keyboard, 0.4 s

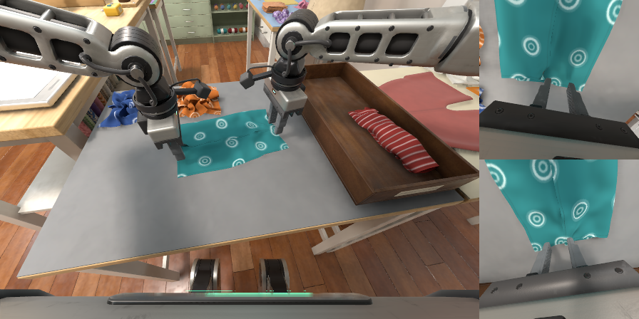R 98 313 359, -1 100 6, -31 -6 95, 32. L -147 314 271, -1 100 5, 27 5 -96, 32. Base. Head 0 53. Camera 353, 0 80 61, 100 0 0

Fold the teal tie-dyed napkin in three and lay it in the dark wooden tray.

R> d9 r11 s31 z3 L> d5 r12 s30 e1 z3
